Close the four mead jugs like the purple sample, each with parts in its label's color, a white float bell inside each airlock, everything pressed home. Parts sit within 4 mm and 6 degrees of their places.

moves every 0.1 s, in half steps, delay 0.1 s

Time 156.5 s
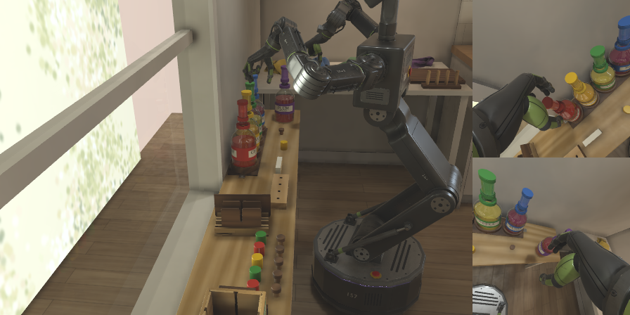C525 R574617740500600499421501562057t515511625i523583625m506583626r490540566l478540559e625568796 L514612654500600501594500465056t515488624i523418626m507418626r490460566l478461559e554593576

L501510400497484499500
L502512402500484500500
L501516400500482500500
L502518404500484500500
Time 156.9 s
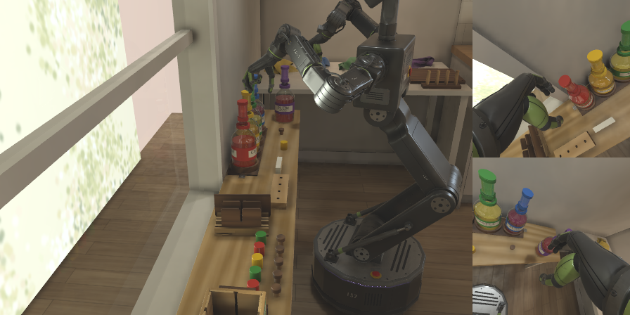C525 R574617740500600499421501562057t515511625i523583625m506583626r490540566l478540559e625568796 L513615632500600500597500478056t515488624i523418626m507418626r490460566l478461559e570600564

L503518423500486500500
L502514444498490501500e540520486
L501508472498494501500e519516493
hold
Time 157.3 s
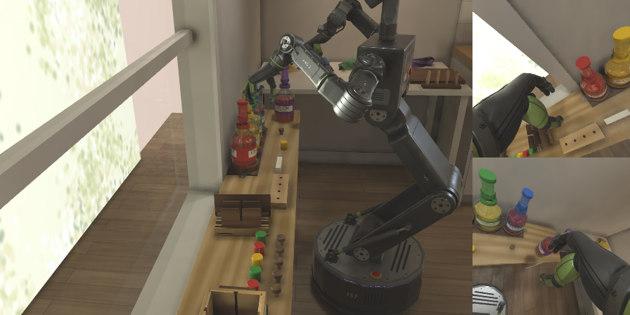C525 R575617740500600499421501562057t515511625i523583625m506583626r490540566l478540559e625569796 L513619618500600500599500485056t515488624i523418626m507418626r490460566l478461559e579605560

hold
hold
hold
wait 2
L503496503
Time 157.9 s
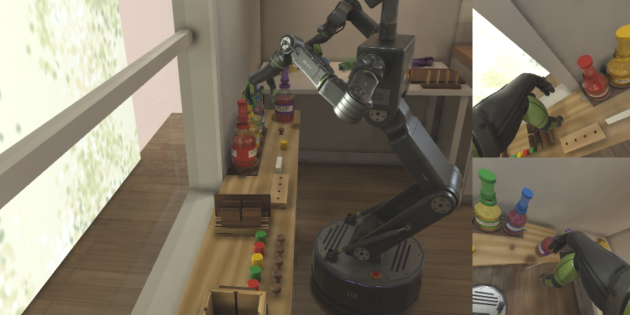C525 R575617740500600499421501562057t515511625i523583625m506583626r490540566l478540559e625569796 L513619619500600500599500486056t515488624i523418626m507418626r490460566l478461559e579605560

hold
hold
hold
hold
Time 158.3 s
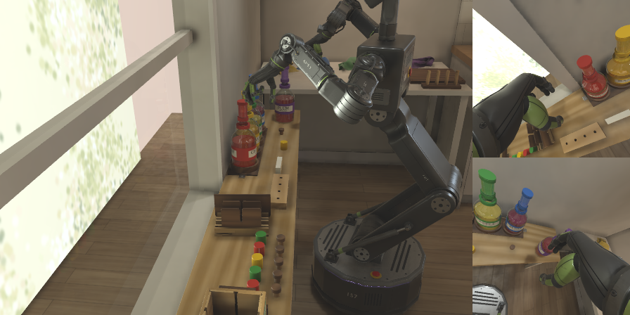C525 R575617740500600499421501562057t515511625i523583625m506583626r490540566l478540559e625569796 L513619619500600500599500486056t515488624i523418626m507418626r490460566l478461559e579605560

hold
hold
hold
hold
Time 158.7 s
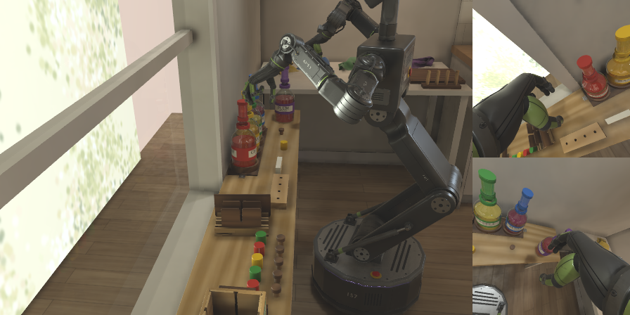C525 R575617740500600499421501562057t515511625i523583625m506583626r490540566l478540559e625569796 L513619619500600500599500486056t515488624i523418626m507418626r490460566l478461559e579605560

hold
hold
hold
hold
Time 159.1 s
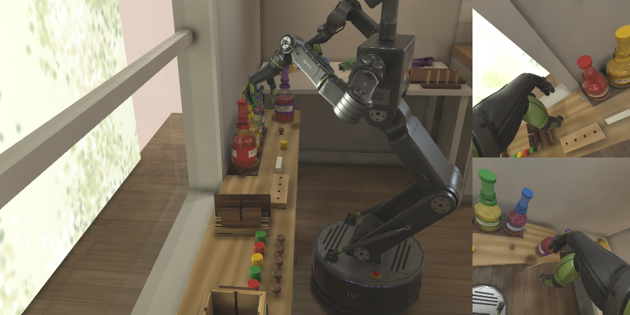C525 R575617740500600499421501562057t515511625i523583625m506583626r490540566l478540559e625569796 L513619619500600500599500486056t515488624i523418626m507418626r490460566l478461559e579605560

done
